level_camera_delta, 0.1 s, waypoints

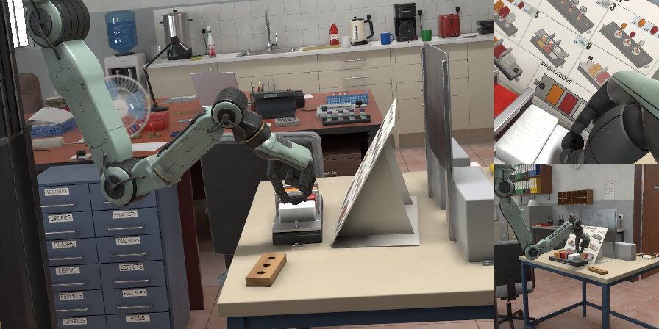R 67 449 1808, 1 98 21, 100 0 -3, 11, tips 20 36 148, 21 78 149, 8 54 76, -13 52 67. Base. Camera 557, -2 20 98, 100 9 0

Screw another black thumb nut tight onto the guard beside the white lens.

R500513494500501500489t501512497i502488497m500499501r500500500 B500500500
